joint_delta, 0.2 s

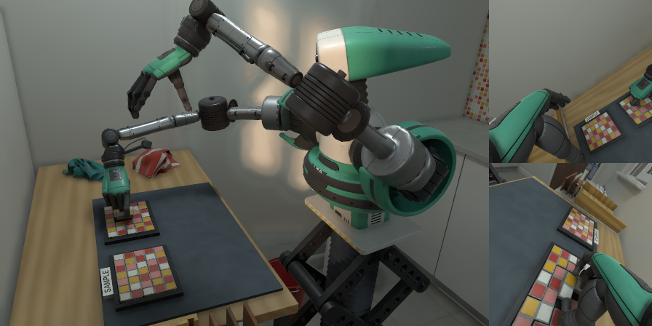R joints 89 47 -91 54 127 -79 -82, 568 -301 44, -8 1 -100, 10 99 0, 27, tips 17 18 107, 17 76 108, 6 45 63, -11 43 56, -22 42 51. L joints 131 5 -83 73 -94 96 -113, 490 -87 407, 0 0 -100, -100 0 0, 96, tips 15 12 123, 21 -106 124, 4 -106 125, -13 -107 122, -28 -104 102. Torso joints 257. Base. Camera 652 770 648, -36 -85 -39, -92 38 2

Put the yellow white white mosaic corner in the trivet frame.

R497450504403496440421485t500509497i502489496m500500500r500500500l500500500 B500500500
